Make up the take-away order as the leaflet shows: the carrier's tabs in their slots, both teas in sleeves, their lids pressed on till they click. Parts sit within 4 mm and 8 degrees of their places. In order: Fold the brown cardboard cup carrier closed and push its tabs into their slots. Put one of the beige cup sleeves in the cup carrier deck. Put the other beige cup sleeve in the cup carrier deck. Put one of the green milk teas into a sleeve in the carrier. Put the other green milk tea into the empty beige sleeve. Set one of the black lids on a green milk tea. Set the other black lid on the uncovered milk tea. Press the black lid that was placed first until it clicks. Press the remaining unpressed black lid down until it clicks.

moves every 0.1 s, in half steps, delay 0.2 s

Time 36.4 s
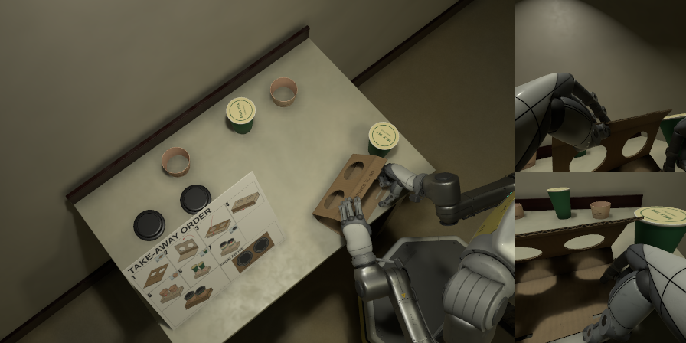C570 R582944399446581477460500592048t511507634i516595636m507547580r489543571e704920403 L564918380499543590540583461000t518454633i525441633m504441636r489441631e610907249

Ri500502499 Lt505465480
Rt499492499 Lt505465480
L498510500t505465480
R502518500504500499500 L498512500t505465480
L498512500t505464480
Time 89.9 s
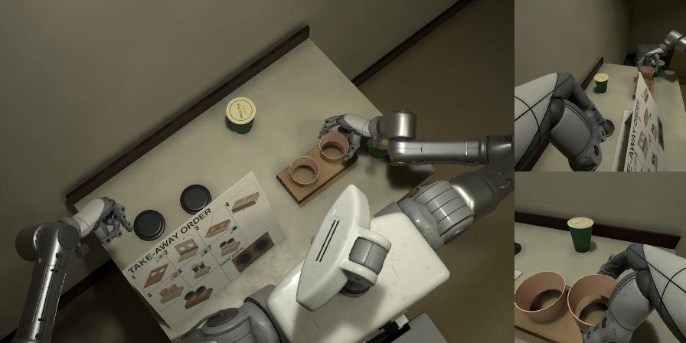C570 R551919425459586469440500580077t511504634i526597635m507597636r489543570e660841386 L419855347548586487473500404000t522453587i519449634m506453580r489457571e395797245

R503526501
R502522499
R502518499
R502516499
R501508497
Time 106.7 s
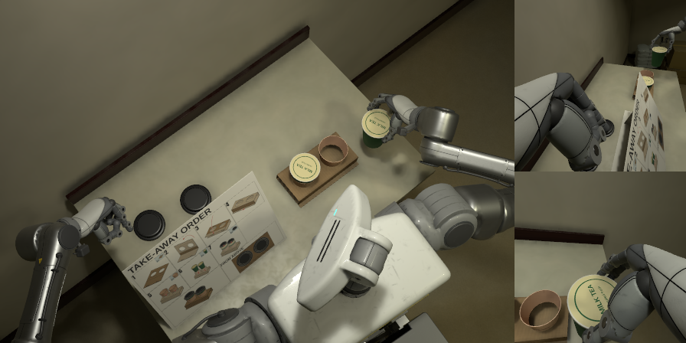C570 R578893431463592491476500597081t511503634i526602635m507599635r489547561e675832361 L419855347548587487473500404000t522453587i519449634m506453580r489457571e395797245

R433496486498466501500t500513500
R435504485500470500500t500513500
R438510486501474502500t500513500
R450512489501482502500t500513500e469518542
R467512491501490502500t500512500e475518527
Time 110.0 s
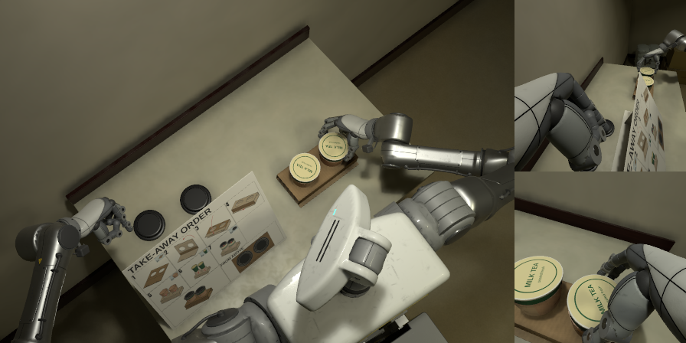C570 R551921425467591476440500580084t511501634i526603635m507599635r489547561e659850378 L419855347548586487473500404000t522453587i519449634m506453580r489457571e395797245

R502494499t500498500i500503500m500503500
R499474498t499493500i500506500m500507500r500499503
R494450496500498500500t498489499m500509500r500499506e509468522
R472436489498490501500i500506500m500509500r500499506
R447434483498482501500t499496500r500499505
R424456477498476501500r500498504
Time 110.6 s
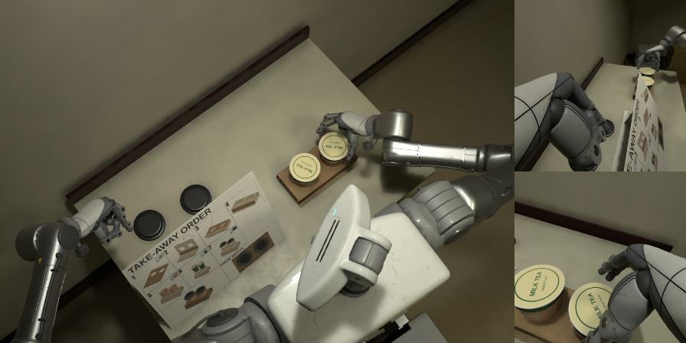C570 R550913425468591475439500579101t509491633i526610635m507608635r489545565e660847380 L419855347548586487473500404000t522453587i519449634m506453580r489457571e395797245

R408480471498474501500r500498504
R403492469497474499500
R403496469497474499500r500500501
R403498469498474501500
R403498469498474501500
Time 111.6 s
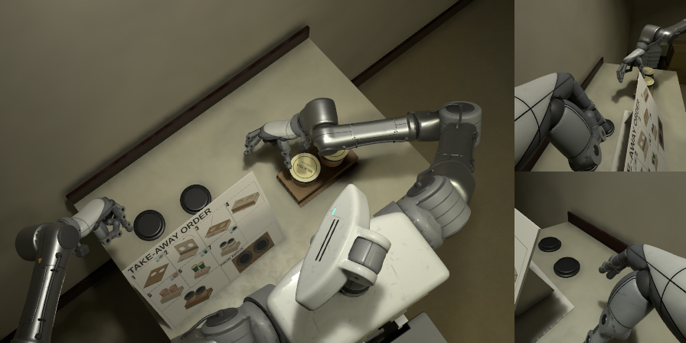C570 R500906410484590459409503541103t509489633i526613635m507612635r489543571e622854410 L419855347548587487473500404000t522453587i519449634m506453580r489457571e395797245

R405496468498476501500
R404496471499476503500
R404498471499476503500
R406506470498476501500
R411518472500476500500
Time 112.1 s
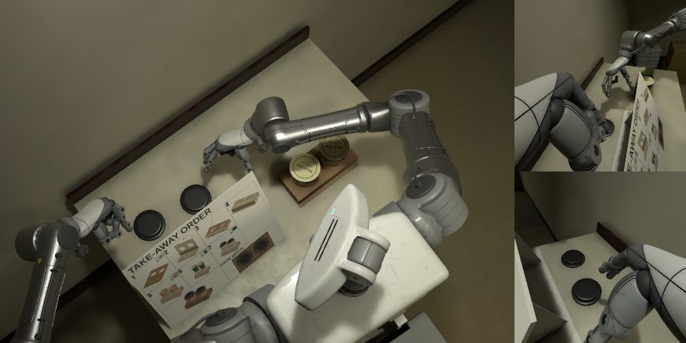C570 R472906401495589455402503518103t509489633i526613635m507612635r489543571e592854418 L418855347548586487473500404000t522453587i519449634m506453580r489457571e396797244

R427534478501480502500
R447548483501486502500
R468560489501492502500
R480568492501494502500
R486572494500494500500
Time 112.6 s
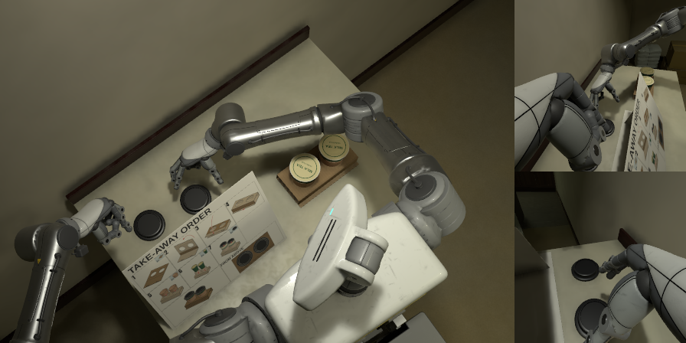C570 R452915395504589454400503498103t509489633i526613635m507612635r489543571e564853416 L418855347548586487473500404000t522453587i519449634m506453580r489457571e396797244

R488570494500496500500
R491560495501498502500
R495546498503498501500
R499522498
R502504499
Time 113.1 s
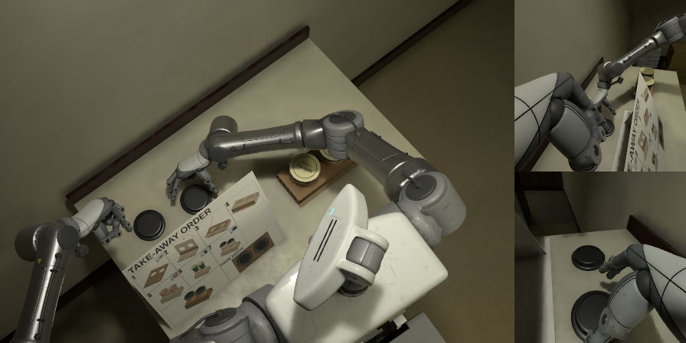C570 R448934394506588453400503494103t509489633i526613635m507612635r489543571e552859407 L418855347548586487473500404000t522453587i519449634m506453580r489457571e396797244

hold
hold
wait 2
R503496501
hold
hold
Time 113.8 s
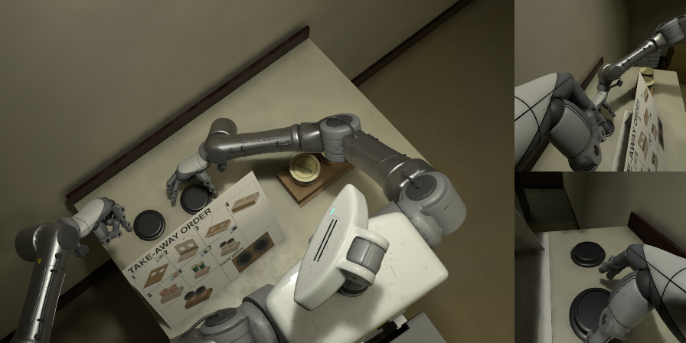C570 R447936394506589454400503493103t509489633i526613635m507612635r489543571e550859405 L418855347548586487473500404000t522453587i519449634m506453580r489457571e395797244

hold
Ri499500500m500499500
Ri497500500m499484499
Ri494500500m498451483
Ri492499500m499444462
Ri494499500m501459451
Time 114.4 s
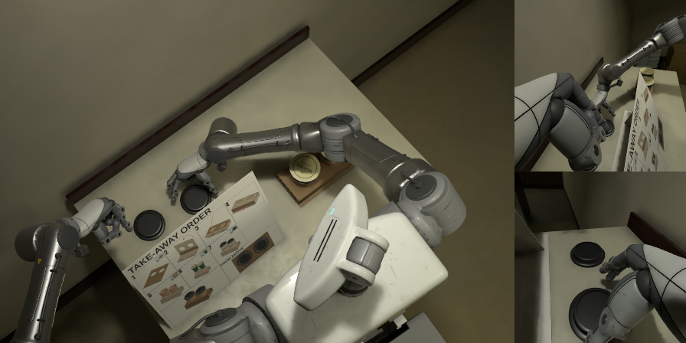C570 R447936394506589454400503494095t509489633i523613635m505588631r489543571e550859405 L418855347548586487473500404000t522453587i519449634m506453580r489457571e395797244

Rm502484465
Rm501496484
hold
hold
R504508498t501506501i500497501m500500499
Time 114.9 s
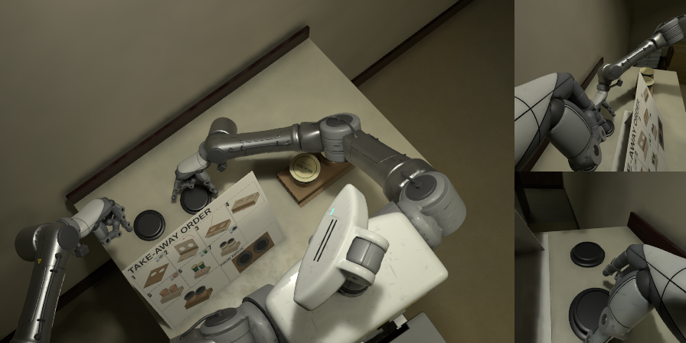C570 R447936394506589454400503494074t509489633i517612634m507547581r489543571e550859405 L418855347548586487473500404000t522453587i519449634m506453580r489457571e395797244

R504518498t501510501i499493501
R502522499t502511501i500491501
R502520499t502510500i500490500
R504518498t502510500i500491500
R504516498t502510500i500490500
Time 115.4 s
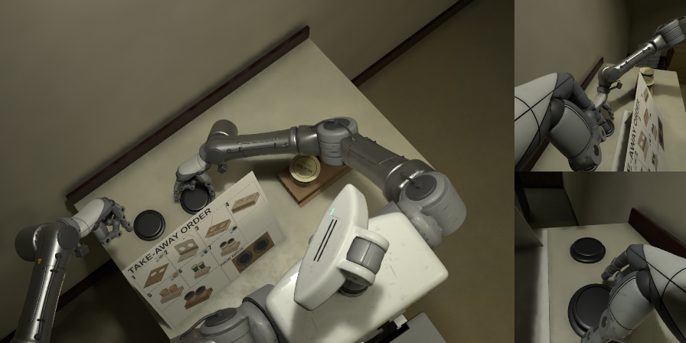C570 R447940394506588454400503493058t510501634i516603636m507547580r489543571e548860403 L418855347548586487473500404000t522453587i519449634m506453580r489457571e395797244

R504510498t502510500i500490500
Rt500503500i500498500
Rt500507500i500494500m500500497r500501497
Rt500508500i500492501r500500497
Rt500510500i500490501m500500496r500500497
Rt500510500m500500497r500500497
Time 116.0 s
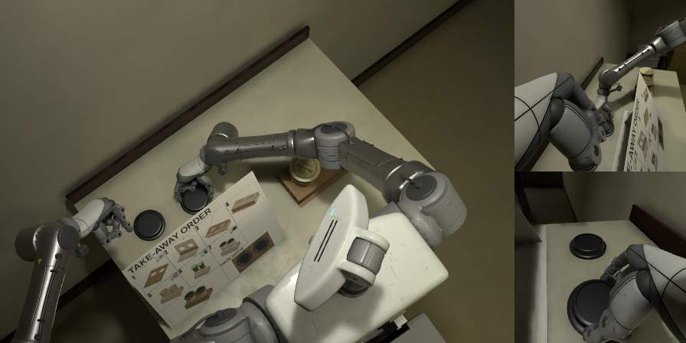C570 R447943394506589454400503493049t511507634i517597635m507547578r489544569e547861401 L419855347548586487473500404000t522453587i519449634m506453580r489457571e395797244

Rt500510500m500500497r500500497
Rt500510500m500500497r500500497
hold
Rt500510500m500500497r500501497
hold
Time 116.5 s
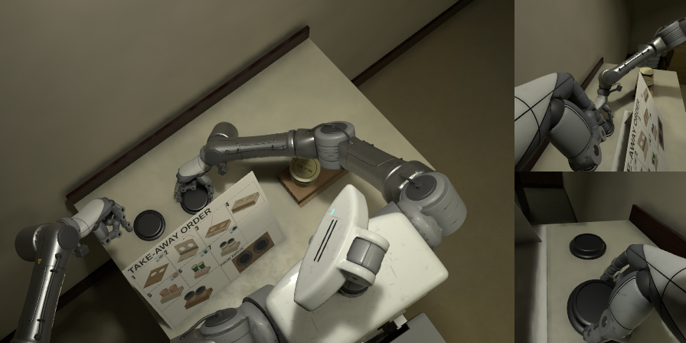C570 R447943394505589454400503493048t511507634i517597636m507547573r489544565e547861401 L418855347548586487473500404000t522453587i519449634m506453580r489457571e395797244

Rt500510500m500500497r500501497
Rt500510500m500501497r500501498
Rt500510500r500501499
R504496500t500510500r500502499
R504476500t500510500e506488517
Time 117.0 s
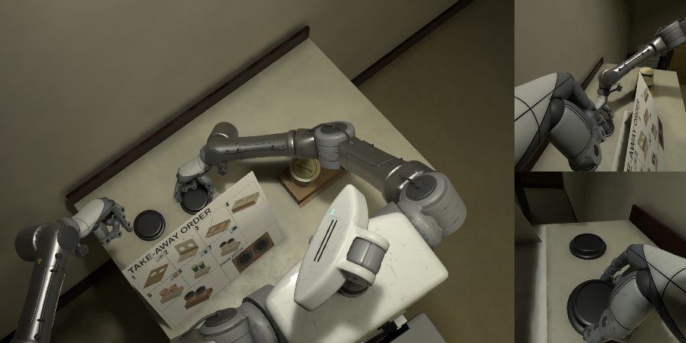C570 R447943394505589454400503493049t511507634i517597636m507548569r489545561e547861401 L418855347548586487473500404000t522453587i519449634m506453580r489457571e395797244

R507452501500502500500t500510500e520482532 L504496503500502500500
R512428501498504501500t500510500 L502486519501508502500
R516412501498504501500t500510500 L498478537501518502500
R518406505500506500500t500510500 L495480545500528504500
R520406506500508500500t500510500 L494486547500534504500
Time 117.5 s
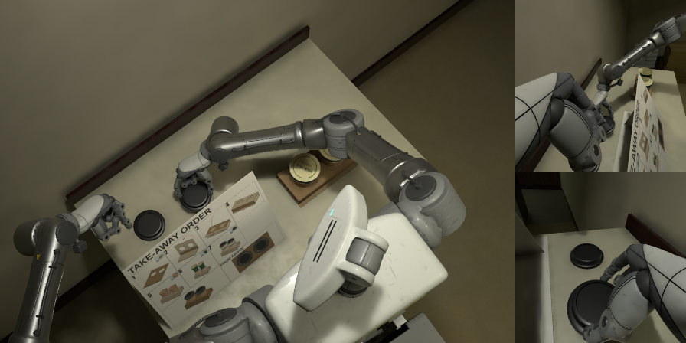C570 R448931394505589454400503496049t511507634i516597636m507548568r489547560e553858408 L418854350547587485469501405000t522453587i519449634m506453580r489457571e395798247

R536412509498510501500t500510500 L495492545500536504500
R555422513497514499500t500510500 L498496541500536504500
R576444519497518499500t500510500 L499500540503536505500
R589466524498522501500t500509500 L500508538503536505500
R597484526498524501500t500509500 L499524536501534506500
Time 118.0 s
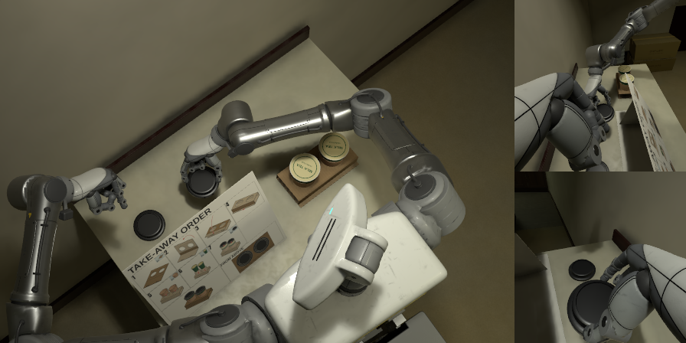C570 R458908397500589454400503506049t511507634i516597636m507548568r489547560e569852418 L415852362538588471440499420000t522453587i519449634m506453580r489457571e391810269

R597496526497524499500t500510500 L499544534500530504500
R597502526499522498500t500510500e602500491 L498562523499518503500
R597502526500522500500t500510500e602496486 L500574509501508502500
R597500526500524500500t500510500 L501578502
R596500525497524499500t500510500 L503580501
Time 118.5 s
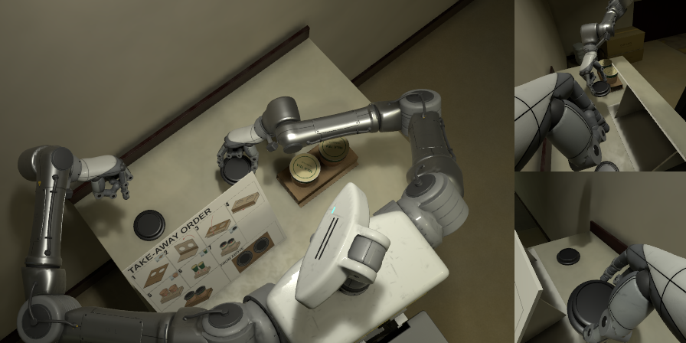C570 R483905405489589455404503528049t511507634i516597636m507548568r489547560e599853418 L414864370527589464422498437000t522453587i519449634m506453580r489457571e393818288

R597500526497522499500t500509500 L504580503501500502500e513534518
R596502529500522500500t500509500 L502580504501502502500
R595502527500524500500t500510500 L500578504
R594500525500524500500t500510500 L502578504
R594498525500524500500t500510500 L499578503
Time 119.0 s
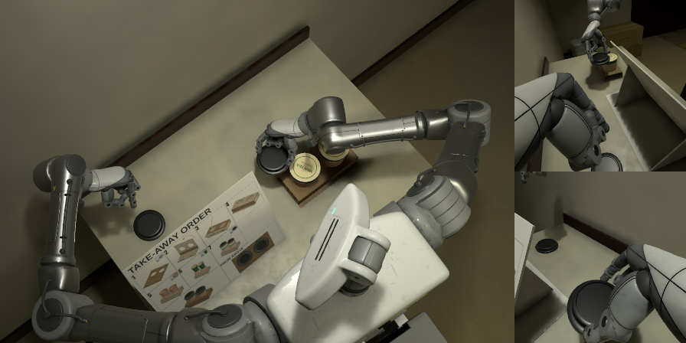C570 R512906413478588459414503552049t511507634i516597636m507548568r489547560e632850407 L414888371526589464421498439000t522453587i519449634m506453580r489457571e397831293

R594500525500524500500t500510500 L501580502501502502500
R594502525499522498500t500509500 L501578502
R594502525499522498500t500509500 L499578503
R589506524500524500500t500510500 L500580504
R579510522500524500500t500510500 L502580504501502502500e528528540
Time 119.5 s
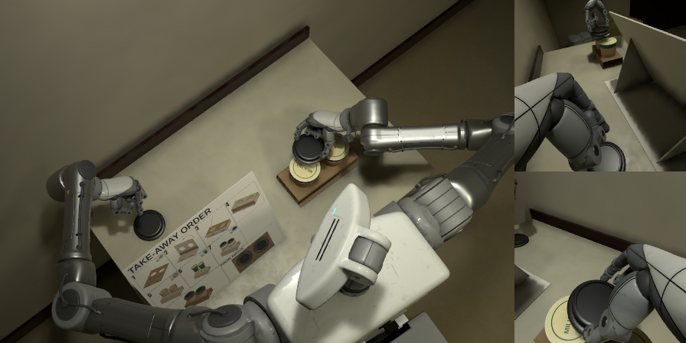C570 R535905420470588464426503568049t511507634i516597636m507548568r489547560e650843397 L413908372526589463421498439000t522453587i519449634m506453580r489457571e402839297

R561516515500518500500t500510500 L501578502
R540518510500514500500t500509500 L499574503
R520512504t500509500 L499566503
Rt500510500 L499550503501502502500
Rt500510500 L500526500
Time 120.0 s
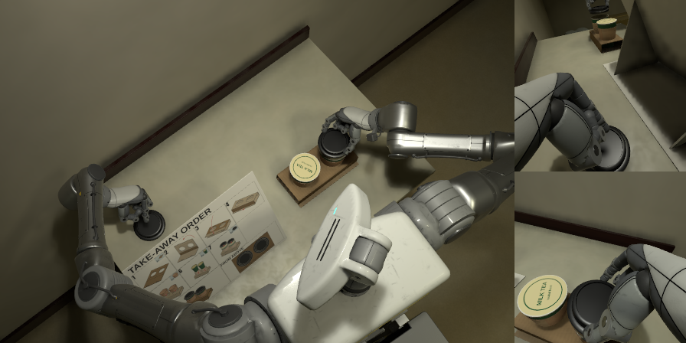C570 R551909425464588469440503580049t511507634i516597636m507548568r489547560e662839385 L413930373526589463420498440000t522453587i519449634m506453580r489457571e410848308

Rt500510500
R500498496502500499500t499509500
Rt499509500 L500498496501500502500
Rt499510500
Rt499510500
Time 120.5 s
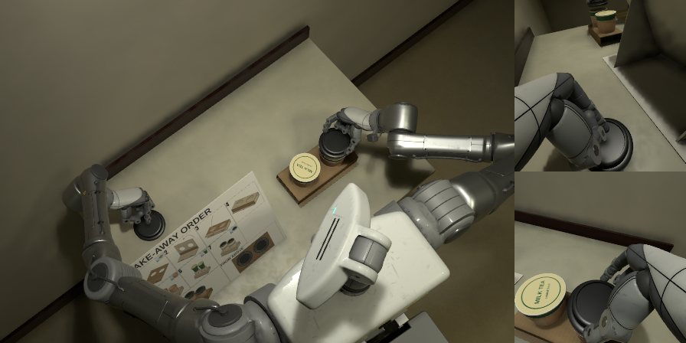C570 R552909425464588470440503580049t511507634i516596636m507548568r489547560e662839384 L413936374525590463420498441000t522453587i519449634m506453580r489457571e414850313

Rt499510500
R499500498t499510500
R498500496t499510500
R498498496t499510500
Rt499509500
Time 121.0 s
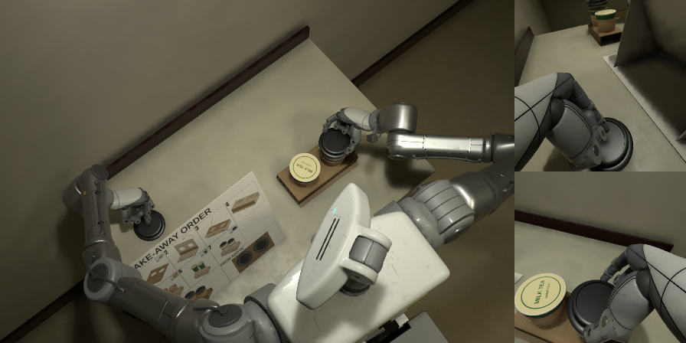C570 R551910425464589470440503580049t511507634i516597636m507548568r489547560e662840384 L413936374524590463420497441000t522453587i519449634m506453580r489457571e414850313

Rt499509500
Rt499510500
Rt499510500i501491500 Lt500499502i499496501
Rt499510500 Lt498501518i498481504
Rt499510500 Lt493518541i497460505
Rt499510500 Lt488548543i497448500
Rt499510499 Lt489553525i499456496
Rt499510499
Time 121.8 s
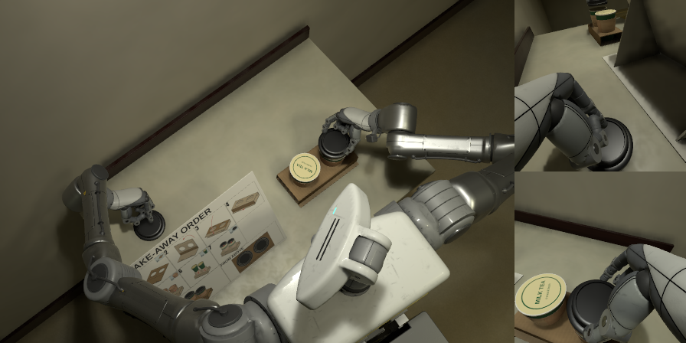C570 R551910425464589470440503580049t511507634i517596636m507548568r489547560e662840384 L413936374524590463420497441008t518462620i516421639m506453580r489457571e414850313

Rt499509500 Lt498515497
Rt499509500
Rt499509500
R500502496502500499500t499510500
R501510493505500497500t499510500
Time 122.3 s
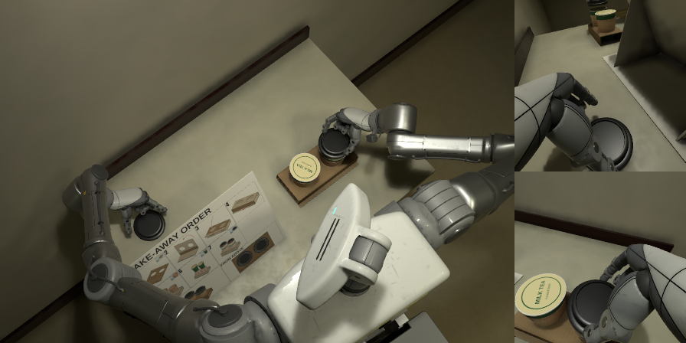C570 R551910425464589470440503580049t511507634i517596636m507548568r489547560e662840384 L413936374524590463420497441072t509509633i516389635m506453580r489457571e414850313

R501518493508500498500t499510500
R500520496t499510500
R498518496t499510500
R499516498t499510500
R500510500t499510500
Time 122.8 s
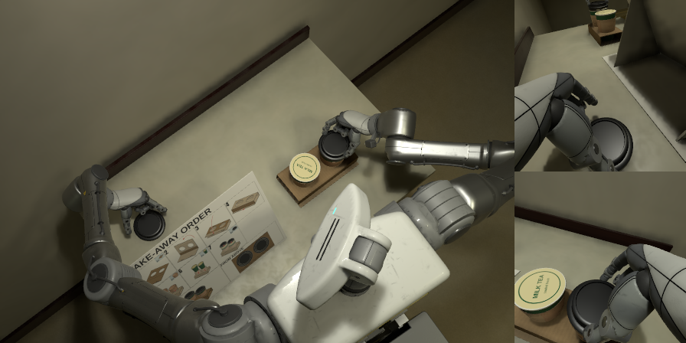C570 R551913425466590474440500580049t511507634i517596636m507548568r489547560e661844381 L413936374524590463420497441073t509510633i516389635m506453580r489457571e414850313

R501504497t499509500
Rt500509500
Rt500509500
Rt500509500
Rt500505500i500495500 L502502499t501494501i500504501
R501504497t500499500i500499500 L499514498t501490501i500507501
Ri500501500 L499520498t502489500i500509500
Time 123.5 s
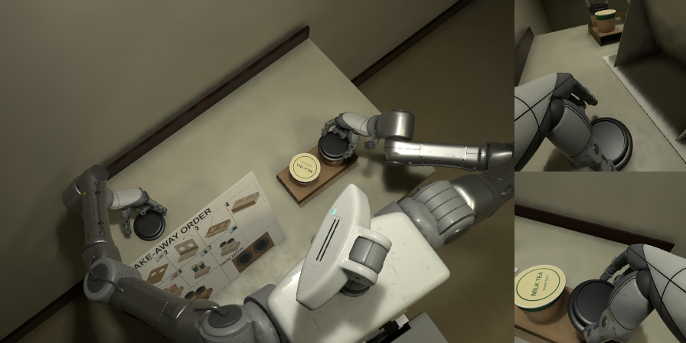C570 R551915425466590473440500580049t512508634i517597635m507548568r489547560e660845381 L413936374524590463420497441073t509510633i516389635m506453580r489457571e414850313

Rt500499500 L501520497t502490500i500505499
Rt500499500i500501500 L501520497t501490500i500504498
Rt500498500i500501500 L501520497t502490500i500505499
R501490497t499494500i500505500m500500501r500500501 L501514497t501494500i500507500
R501470497t498488500i499510500m500499506r500498505 Lt500498500i500503500
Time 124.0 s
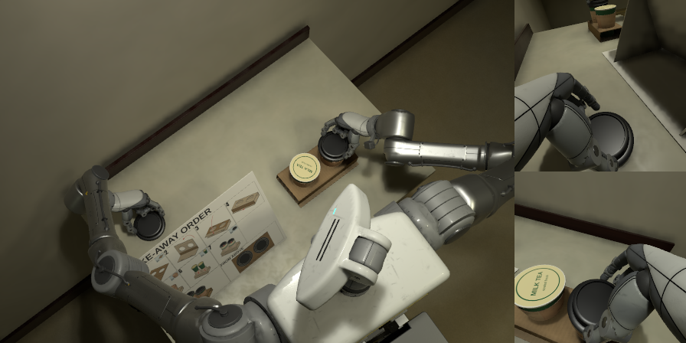C570 R551916425466590473440500580050t511507634i517599635m507548568r489547560e660845381 L413941374525590463420498441050t511494634i516402636m506453580r489457571e418852318

R501456497506500504500t498487499i499510499r500497507 Lt500494500i501508501m500500497r500500498
R502454495515500508500t499493500i500504500m500500507r500497507 Lt500491500i500510501r500500497
R504462494521500512500t500498500m500500506r500499505 Lt500490500i500510501m500500496r500500497
R504472494523500516500i500499500m500500505r500500504 Lt500490500m500500497r500500497
R504482498522500514500t500501500 Lt500490500m501500497r500500497
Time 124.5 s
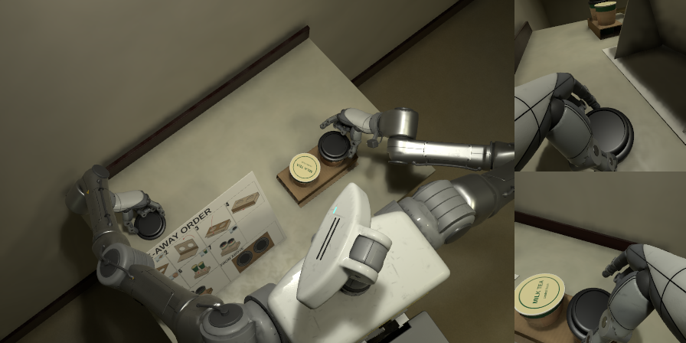C570 R552908425463590478440495580069t509493633i516610635m507547575r489544567e663843378 L413943374525590463420498441049t512493634i517403635m506453578r489457569e420852321

R504488498517500512500 Lt500491500m501500497r500500497
R501494497511500508500 L503500496
R501498497 Lt500491500m500500497r500499497
hold
Lt500490500m500500497r500499497
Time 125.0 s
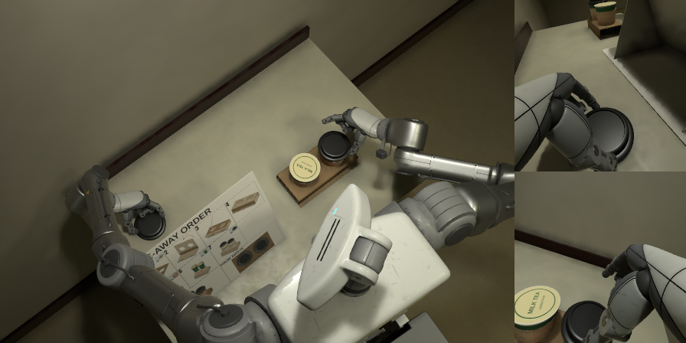C570 R552903425453588494441474577068t509494634i516609635m507547580r489544571e665850365 L413943374524590463420498441048t512492634i516403636m507453573r489456564e420852321

hold
Rt500503501i500503500m500500502 Lt500490500m500499498r500499499
Rt503523504i502516494m499499517r500499507
Rt510559500i506527487m497531549r498508537 Lt500490500m500499499r500498499
Rt516585483i510537475m497588546r495553557
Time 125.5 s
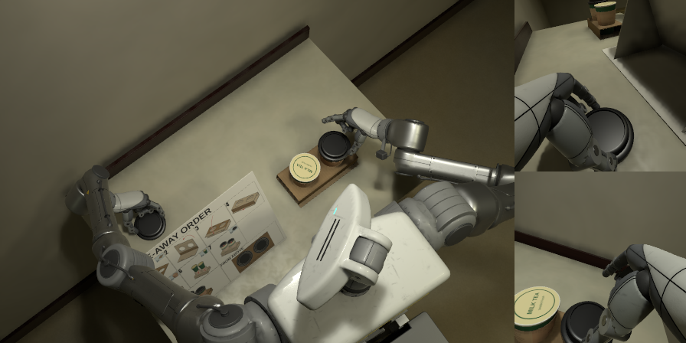C570 R552903425453588494441474577067t510496634i517611634m507547582r489544571e665849365 L413943374524590463420498441049t512492634i516403636m507452569r489455561e420852321

Rt517582466i509526480m499608511r491601531
Rm501577482r492599493
Ri503506493r498556475
Rt501506494i500500501m500506495
Rt499495500i493477519m499477514r502494505
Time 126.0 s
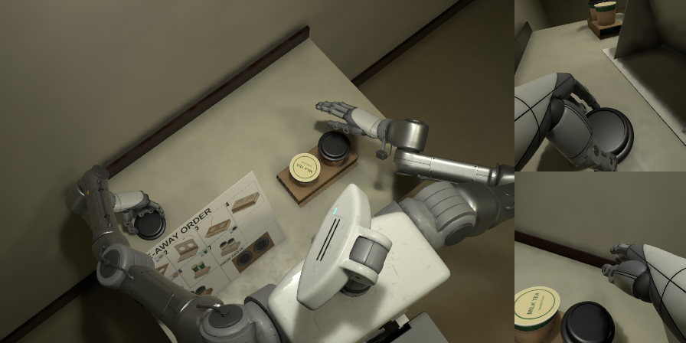C570 R552903425453588494441474577039t529599607i528651609m504657618r479648614e665849365 L413943374524590463420498441049t512492634i516403636m507451568r489453560e420852321

Rt497479498i489441532m499426516r503448521
Rt494459489i492415523m502397480r506405498
Rt494454483i498429505m503422450r507407454
Ri501461498m503468457r506452441
Rt499488489m501494483
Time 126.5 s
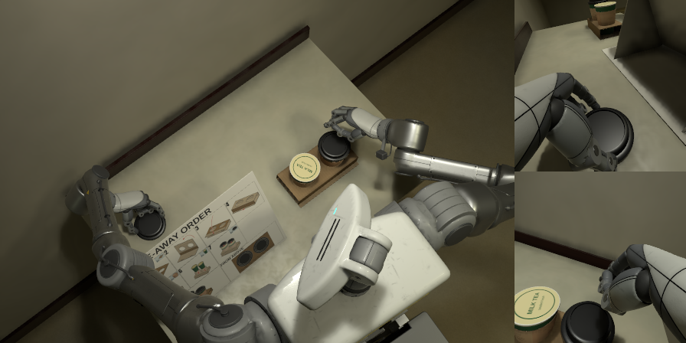C570 R552903425453588494441474577000t524561599i517572639m506553602r487554607e665849365 L413943374524590463420498441049t512492634i516403636m507451568r489453560e420852321

Ri500495499m500499493
Rt500498499i501494498m500500494
R499508498m500500496
R501528497
R501538497i500498500
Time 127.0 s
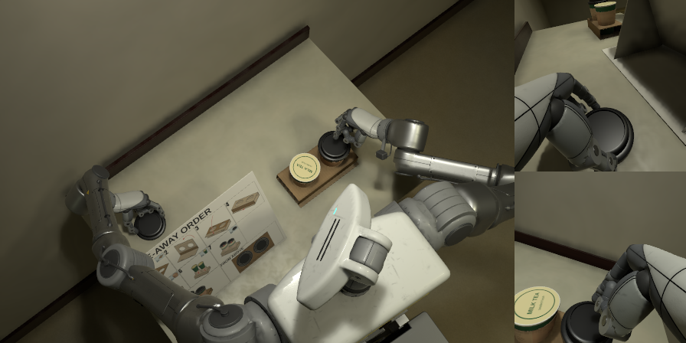C570 R552903425453588494441474577000t523549587i519553635m506547581r490543572e665849365 L413943374524590463420498441049t512492634i516403636m507451568r489453560e420852321

R501536497i500498499
R501530497i500499500
R501524497
R501522497i500501501
R501524497
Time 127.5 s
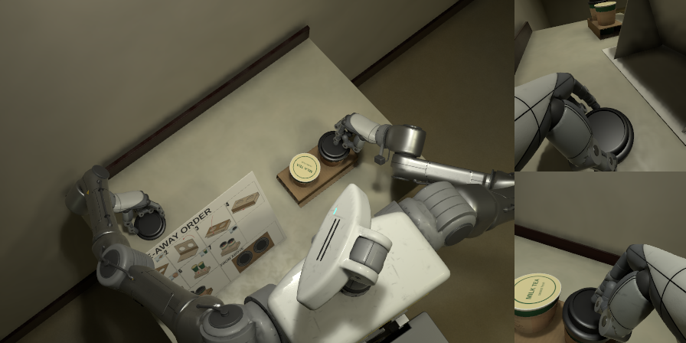C570 R552913425453588494441474577000t523548587i519551634m506547580r490543572e663854363 L413943374524590463420498441049t512492634i516403636m507451568r489453560e420852321

R501532497i499502501
R501542497
R502544495i499503501
R504546494i499505502
hold
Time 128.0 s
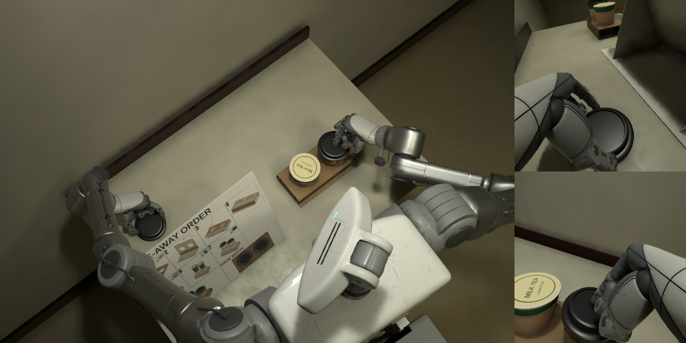C570 R552914426451587495442472576000t523548587i519548633m506547580r490543572e661856363 L413943373524590464420498441049t512492634i516403636m507451568r489453560e421852322

hold
hold
R503528496i498505502 L502478504
R502510495 L503454505500498500500
R500494496i498506502 L508430503e448480429
R503478496i499505501 L513414500500496500500e448470434
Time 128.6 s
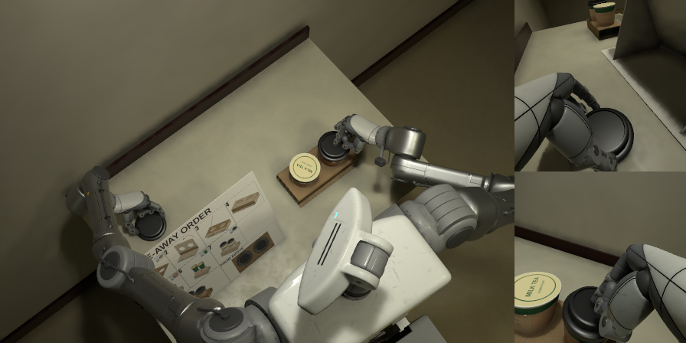C570 R552914425452587495442472576000t522548587i519550634m506547580r490543572e662855363 L413941373524590463420497441049t512492634i516403636m507451568r489453560e419852319

R504456498 L517404498e456466446
R512448503499502498500i500498500 L520402499501496497500e465466459
R534456524492506497500 L519402502501496497500
R556468546483508497500i500499500 L515404504
R567484561476510496500 L516406506499496498500
